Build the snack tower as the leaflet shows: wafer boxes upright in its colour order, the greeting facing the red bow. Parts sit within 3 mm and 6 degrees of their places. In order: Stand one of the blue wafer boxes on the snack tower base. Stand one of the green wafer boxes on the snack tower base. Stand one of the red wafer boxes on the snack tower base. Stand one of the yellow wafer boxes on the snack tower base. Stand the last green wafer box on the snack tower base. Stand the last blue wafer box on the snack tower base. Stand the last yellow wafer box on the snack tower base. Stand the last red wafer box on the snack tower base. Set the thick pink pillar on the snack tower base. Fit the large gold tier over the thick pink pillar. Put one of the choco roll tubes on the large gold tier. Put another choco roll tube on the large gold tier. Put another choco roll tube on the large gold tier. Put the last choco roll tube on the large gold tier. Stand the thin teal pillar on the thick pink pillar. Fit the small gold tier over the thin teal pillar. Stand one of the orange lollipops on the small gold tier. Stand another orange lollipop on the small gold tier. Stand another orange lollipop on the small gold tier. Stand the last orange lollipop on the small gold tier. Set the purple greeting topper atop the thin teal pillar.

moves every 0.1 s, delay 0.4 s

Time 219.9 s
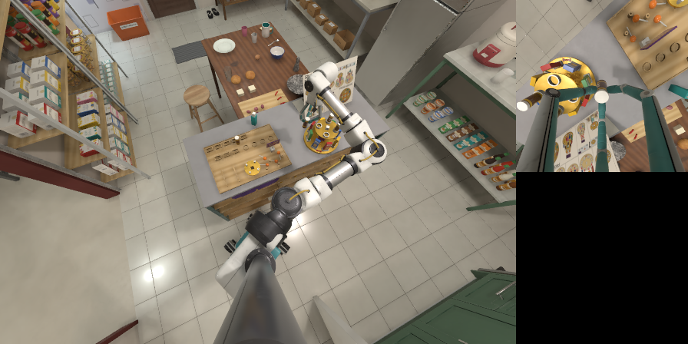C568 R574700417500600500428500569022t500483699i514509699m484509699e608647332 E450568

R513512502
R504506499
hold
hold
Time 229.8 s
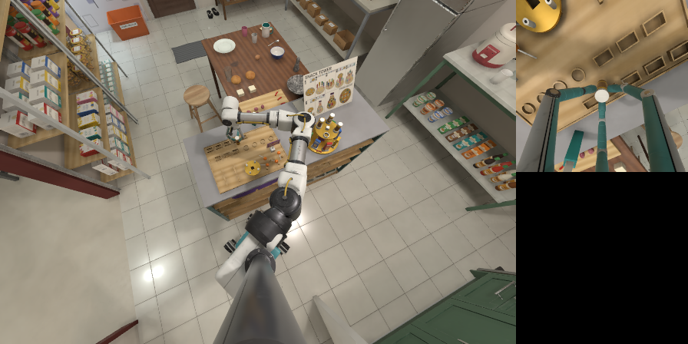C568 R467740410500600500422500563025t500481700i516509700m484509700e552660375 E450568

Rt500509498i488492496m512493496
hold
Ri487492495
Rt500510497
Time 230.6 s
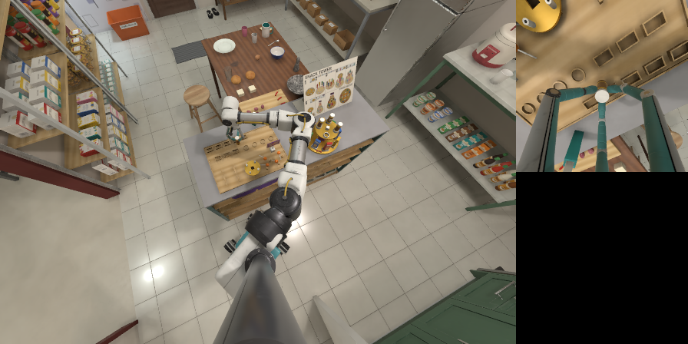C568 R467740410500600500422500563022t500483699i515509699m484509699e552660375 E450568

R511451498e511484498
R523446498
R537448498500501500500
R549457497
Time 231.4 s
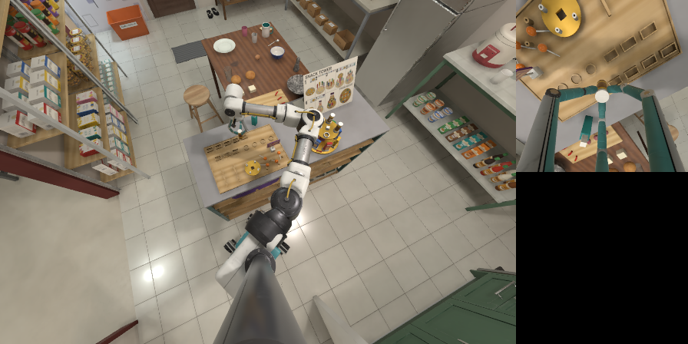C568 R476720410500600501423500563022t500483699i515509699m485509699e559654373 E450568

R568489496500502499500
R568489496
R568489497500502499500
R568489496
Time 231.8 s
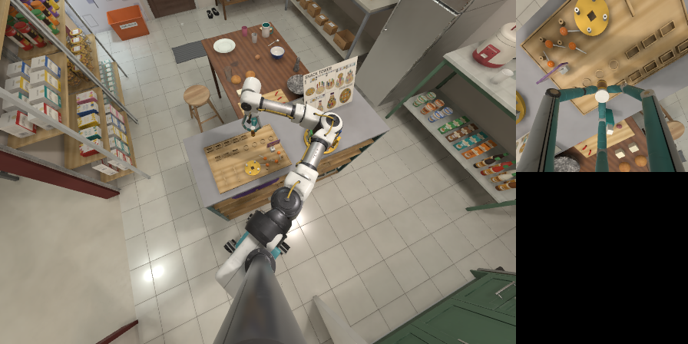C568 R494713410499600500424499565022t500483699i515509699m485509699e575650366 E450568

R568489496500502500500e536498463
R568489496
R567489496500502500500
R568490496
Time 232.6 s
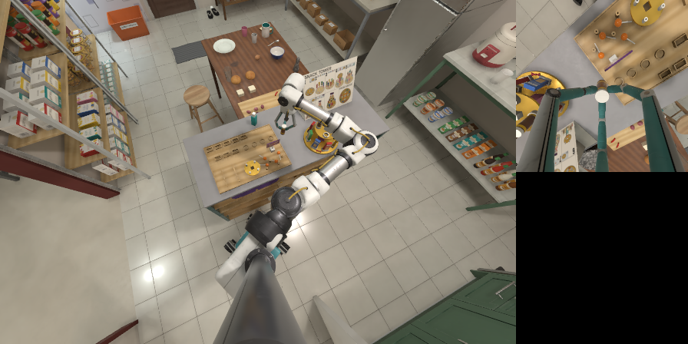C568 R542706408499600501426499568022t500483699i515509699m485509699e602647341 E450568

R567489496500502500500
R568490496e511486474
R568491497500502499500
R567493497
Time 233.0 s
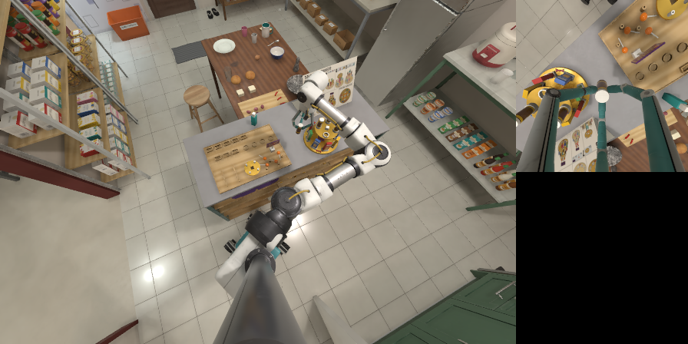C568 R565703408500600501428499569022t500483699i515509699m485509699e610646329 E450568

R565497497501502499500
R555505497
R538513497
R521515498i487491495m513492495
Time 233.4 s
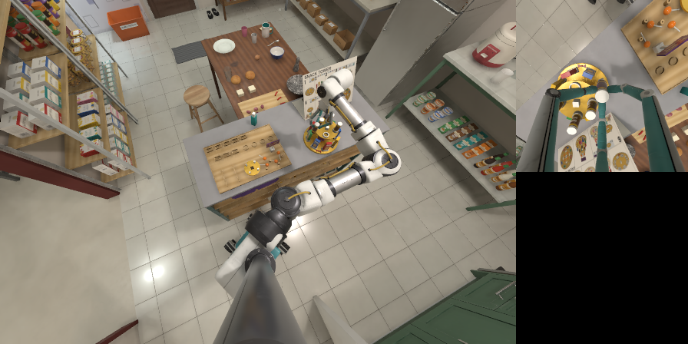C568 R588700407499600500429499571022t500483699i515509699m485509699e614643320 E450568

R508510499
hold
R499500499
hold
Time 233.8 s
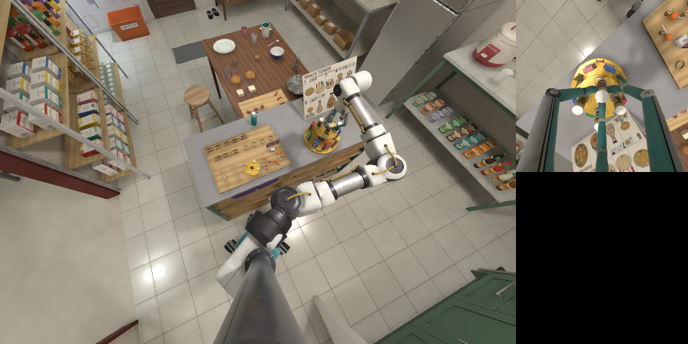C568 R605703407499600501430499572022t500483699i515509699m485509699e616642314 E450568

hold
hold
hold
R497499500
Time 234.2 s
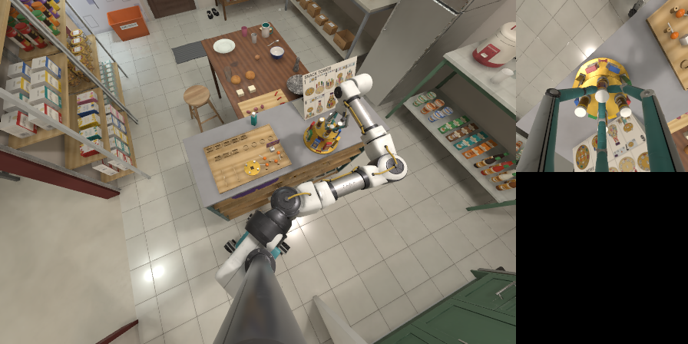C568 R607705407500600501430499572022t500483699i515509699m485509699e616642314 E450568

hold
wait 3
R498500500500501501500
R498503500
R499504500
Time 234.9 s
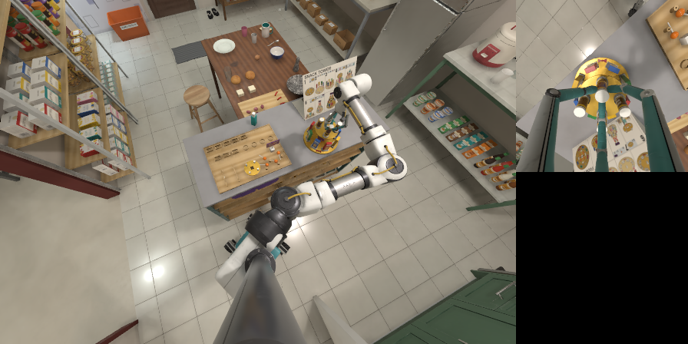C568 R606705407500600501430499572022t500483699i515509699m485509699e616642314 E450568

R499505500
R499504499
R499505499
R499508499
R499511499
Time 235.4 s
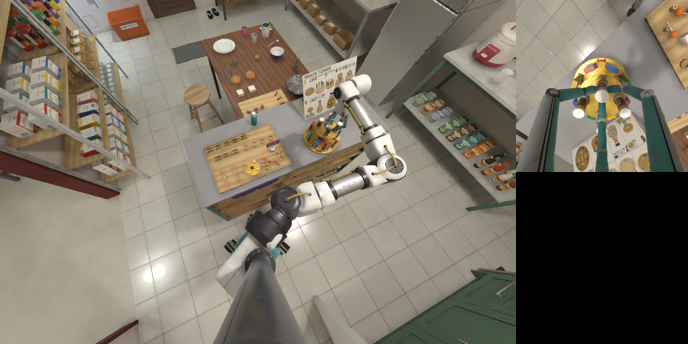C568 R606706407499600501431499572022t500483699i515509699m485509699e616643314 E450568

R499509499
hold
hold
hold
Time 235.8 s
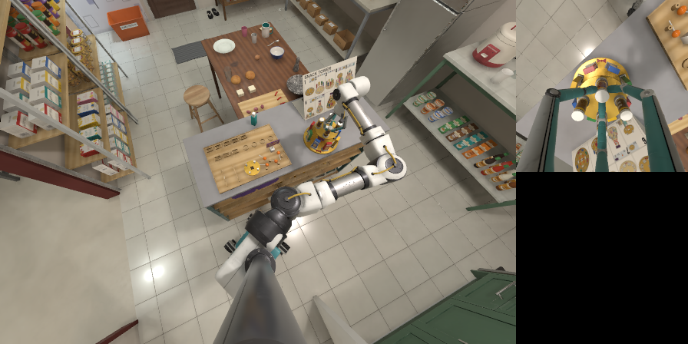C568 R606709407499600501431499572022t500483699i515509699m485509699e616643314 E450568

Rt500507498i490493497m509494497
Rt500502499i497498499m503498499
Rt500499500i501500500m499500500
Rt500499500i501501500m499501500
Rt500499500i501501500m499501500
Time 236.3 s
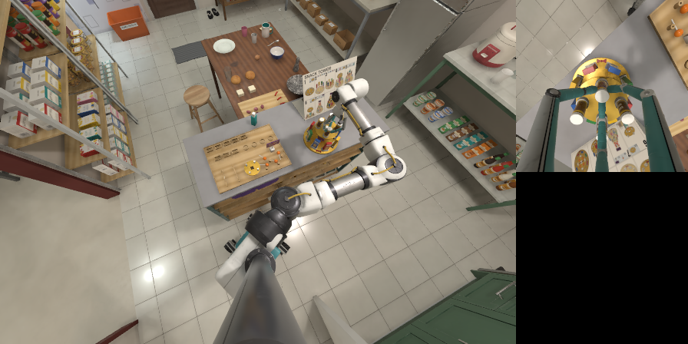C568 R606711407499600501431499572022t500483699i515509699m485509699e616643314 E450568

Rt500498500i502501500m498501500
Rt500494500i505503500m495503500
hold
Rt500496500
hold
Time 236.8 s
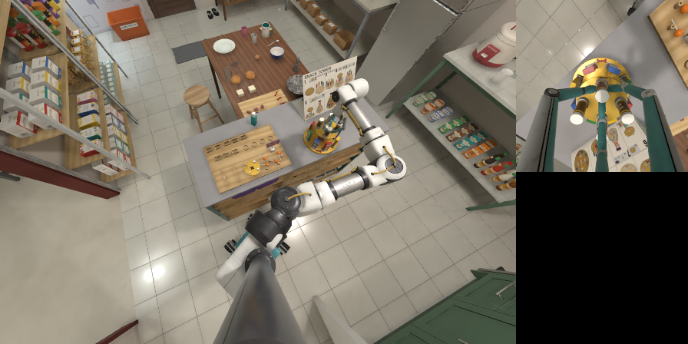C568 R606711407499600501431499572026t500481699i517510700m483510699e616643314 E450568

Ri501500500
R498499499
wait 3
R499487499t500497500i503502500m497502500e498502507
R496476500t500493500i506504500m494504500e497500509
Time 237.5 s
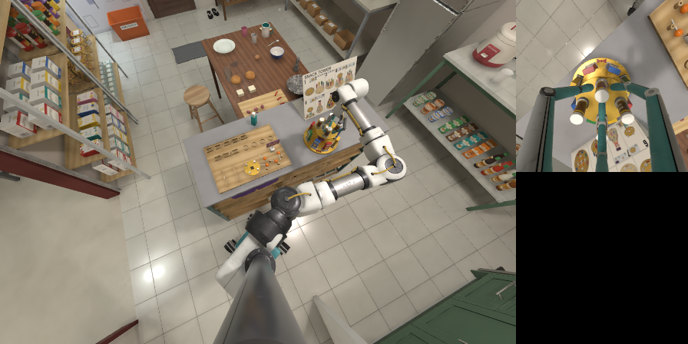C568 R606711407499600501431499572038t500474699i522513700m478513699e616643314 E450568

R483469506500498500500m494503500e494499517
R466471513500497500500e490498527
R450481520500495500500e486498535
R441492523500495500500e484501537
R438501524499494500500e481503540
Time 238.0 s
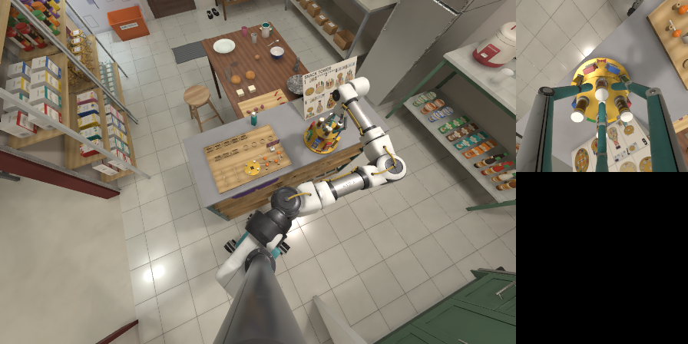C568 R606709407499600501431499572042t500472699i524514700m476514699e616643314 E450568

R437505524500494500500e479504542
R437507524500494500500e477506542
R437508524500494500500
R437508524500495500500
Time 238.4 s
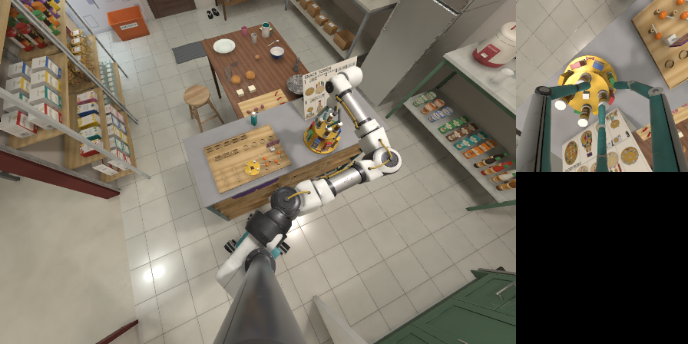C568 R593701413499600501428499569053t500467699i528517700m471516699e613642322 E450568

R438508525500494500500
R437508525500494500500
R438508524501494500500
R438508523501494500500
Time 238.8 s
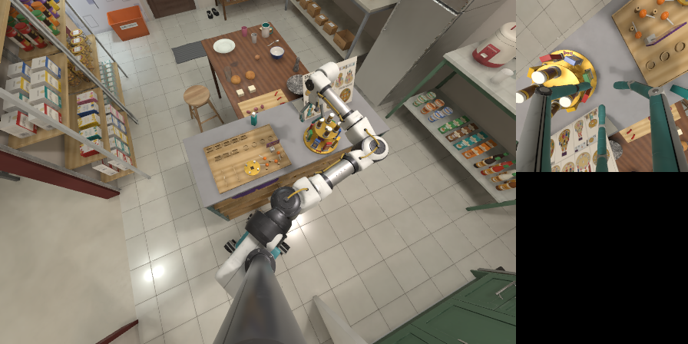C568 R572703421499600500423499564053t500467699i528517700m471516699e606644335 E450568

R438508523501495500500
R438508524500494500500
R438508524500494500500
R439508524500494500500
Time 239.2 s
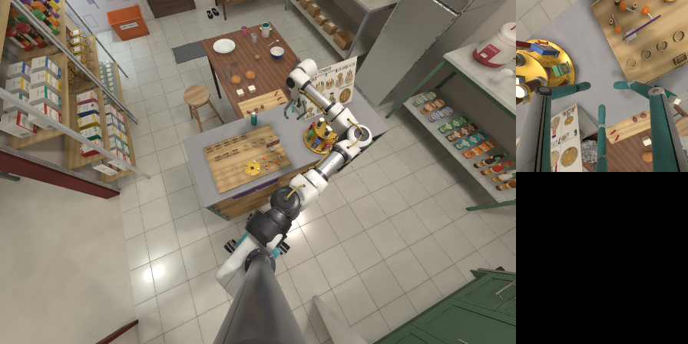C568 R551707430500600500419500558053t500467699i528517700m471516699e595646349 E450568

R438508523501495500500
R439508523501495500500
R439510523501494500500e441509526
R441514522501494500500e440507523
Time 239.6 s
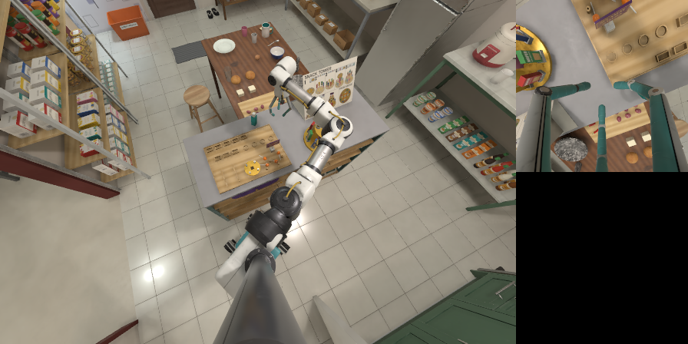C568 R530710438500600499415500553053t500467699i528517700m471516699e581649361 E450568

R446518520501495500500
R460521514501496500500
R475521508
R489515503
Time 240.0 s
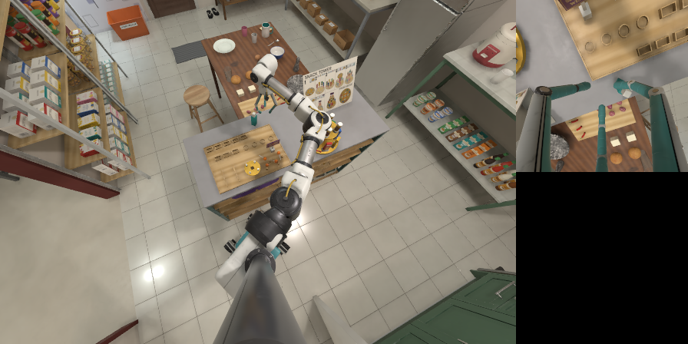C568 R510713447500600499412500547053t500467699i528517700m471516699e562653371 E450568

hold
hold
hold
hold
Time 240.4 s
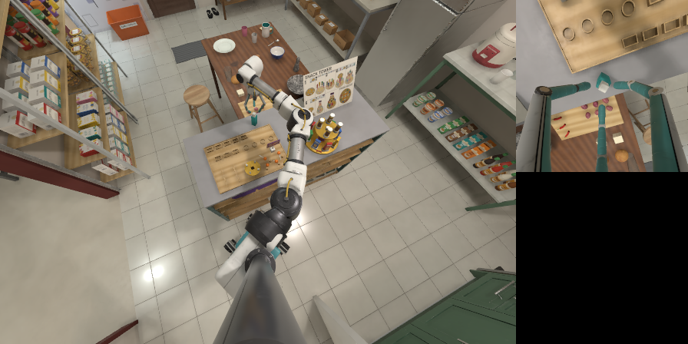C568 R495721452500600499410501543053t500467699i528517700m471516699e547656376 E450568

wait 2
R501498497
R502498497
hold
R501498497
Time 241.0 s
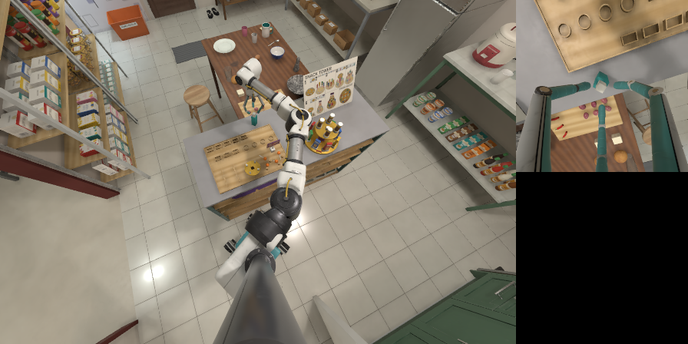C568 R494723453500600500409500543053t500467699i528517700m471516699e546656376 E450568

hold
hold
R500506498
R499513498
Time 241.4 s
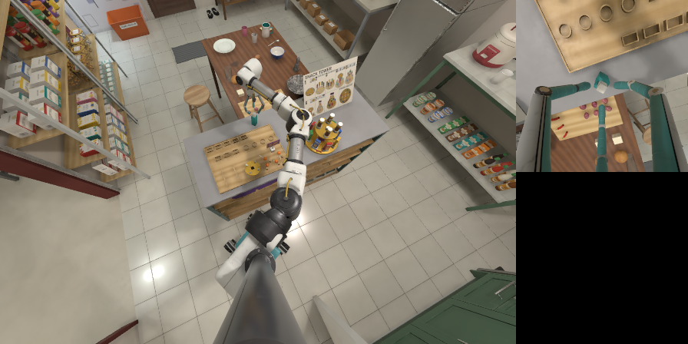C568 R494723453500600500410500543053t500467699i528517700m471516699e547656376 E450568

R499520498
R500522498
R500522498
R501522497
R500521497
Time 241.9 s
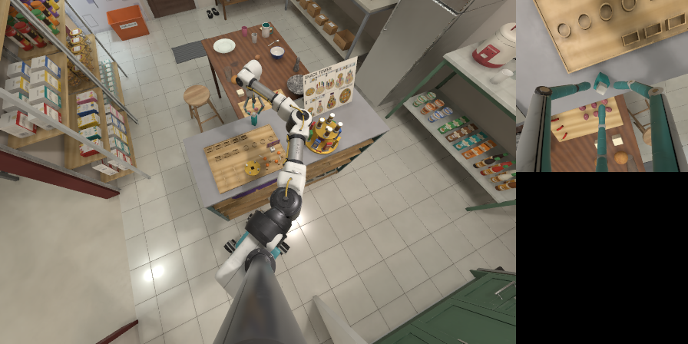C568 R494725453500600500409500543053t500467699i528517700m471516699e547657376 E450568

R500519498
R500512498
hold
hold
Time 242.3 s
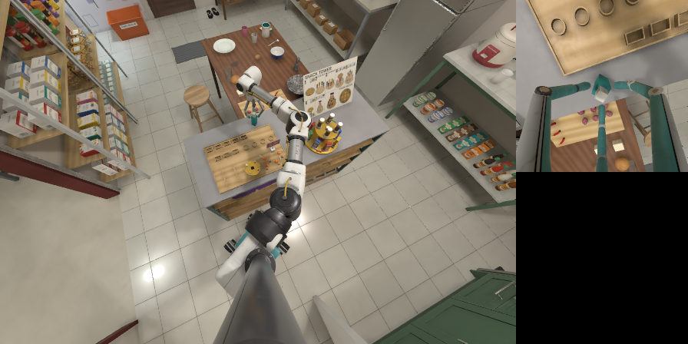C568 R494734453500600500409500543053t500467699i528517700m471516699e547660376 E450568

R501499498t500502500i497498500m502499500
Rt500504500i495497500m504498500
Rt500504500m504498500
Rt500504500i495497500m504498500
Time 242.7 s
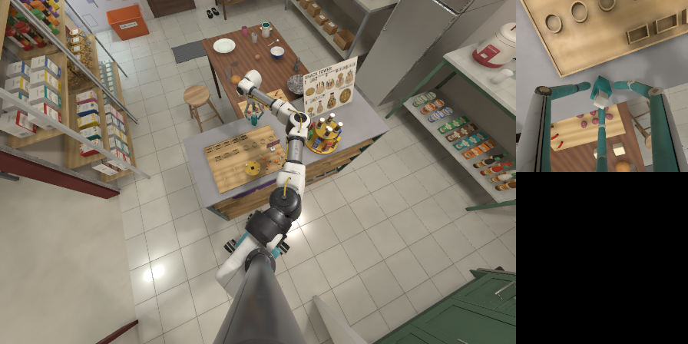C568 R494738453500600500409500542053t500467699i528517700m471516699e547661376 E450568

Rt500504500i495497500m504498500
Rt500504500i495497500m504498500
Rt500504500i495497500m504498500
R500498498t500504501i499500500m499500500
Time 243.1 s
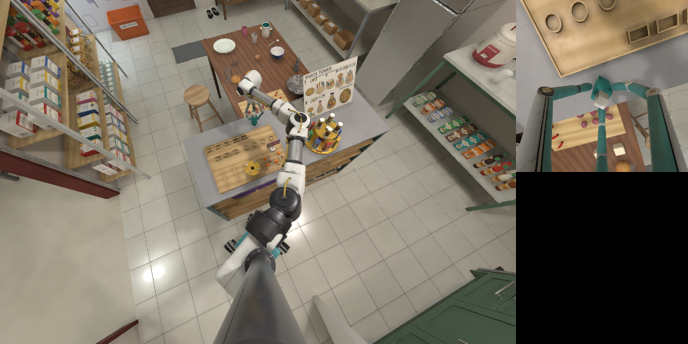C568 R494738453500600500409500543043t500472699i524514700m475514699e547661376 E450568

Rt500504501
Rt500502499i494497498m506497498
Rt500505497i488493496m512494497
Rt500509496i483490494m516491495
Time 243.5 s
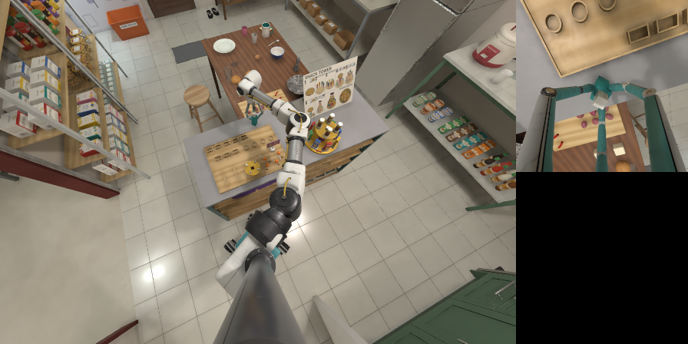C568 R494738453500600500409500543035t500477699i520511700m478513700e547661376 E450568

Ri484492495m515493496
hold
hold
R501486498
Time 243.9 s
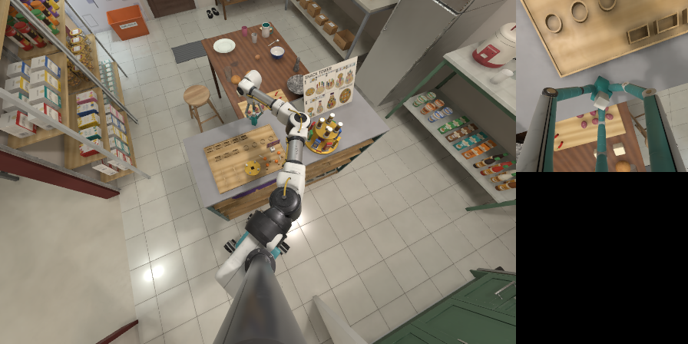C568 R494738453500600500409500543032t500479699i519510699m478512699e547661376 E450568

R505472497500499500500
R516458493
R528451489e525483495
R542452485500499500500e538482489
R552456483500498500500t500506499i484494495m516495496e544484485
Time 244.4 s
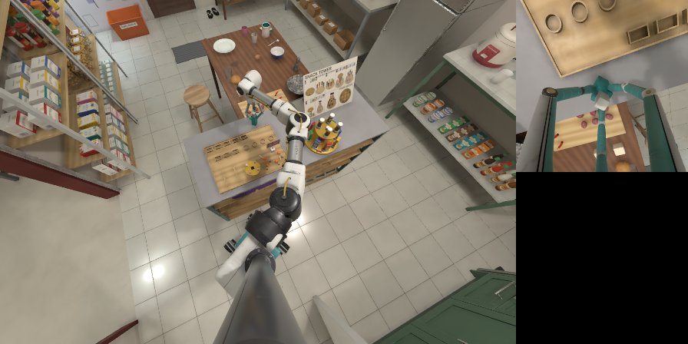C568 R494738453500600500409500542031t500480698i518509699m478511699e547661376 E450568

R558463481500497500500e547486482
R561467481
R562469480499498501500i483495495
R562470480499498501500
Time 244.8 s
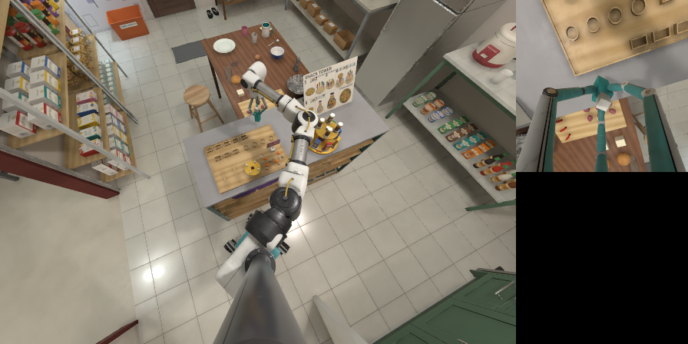C568 R502723450500600500409500542029t500481698i518508699m479511699e556656374 E450568

R563471480500498501500
R563472479500498500500
R563472479500498500500t500505498i484496495m517495495
R563472479499497500500
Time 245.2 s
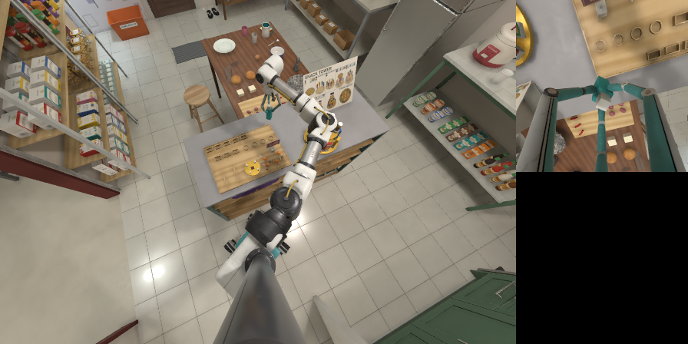C568 R522712445499600501408499539029t500481698i518509699m479511699e572651367 E450568

R562472480
R563471480500498500500e525497476
R562472480500498500500
R563472480500498500500t500504499i484496495m517495495
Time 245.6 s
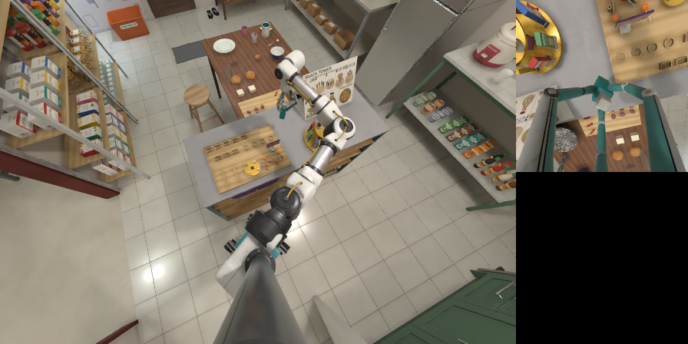C568 R543703439499600501407498537029t500482698i518509699m479511699e586648357 E450568

R563472479500498500500e518492479
R563472479500498500500i483497495e518480475
R563474479500497500500t500503499e516472475
R563477479e514465473
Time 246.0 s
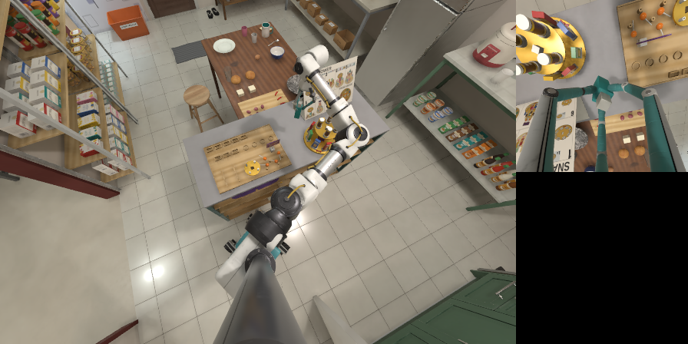C568 R564693433498600501406498534029t500482698i518509699m479512699e596646348 E450568

R562489480500498500500m517496495e512466472
R560504481500498500500t500503500e510473475
R549526484e509488480
R534542489e508503485
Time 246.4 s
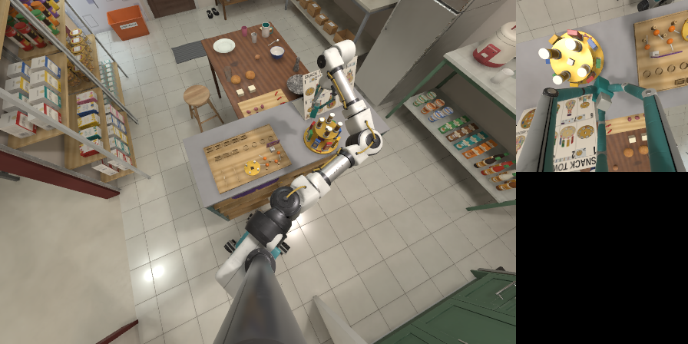C568 R585685426497600500405497532029t500482698i518510699m479512699e603640339 E450568

R518546493501499500500m518496495
R508539496
R502524498
Ri483497495
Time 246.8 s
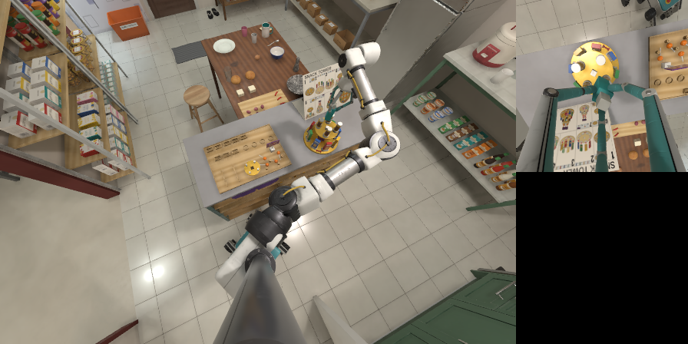C568 R605685421497600500404497529029t500481698i518509699m479512699e608631329 E450568

hold
Rt500502499
hold
hold
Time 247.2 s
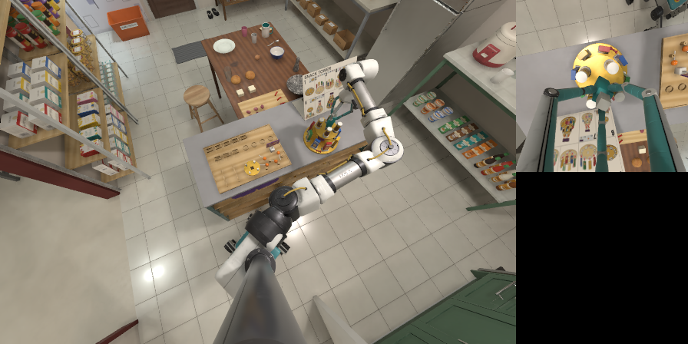C568 R610699419497600500404497528029t500482698i518509699m479512699e610633325 E450568

Ri483498495
hold
R497499499
hold
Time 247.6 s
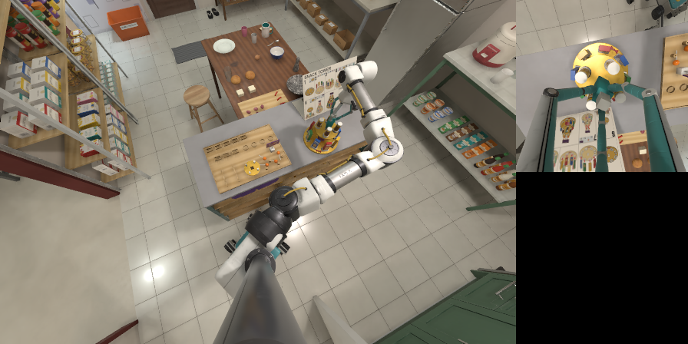C568 R610700420497600501404497528029t500481698i518509699m479512699e610633325 E450568

hold
Ri482498495
hold
hold
R501501499500501501500
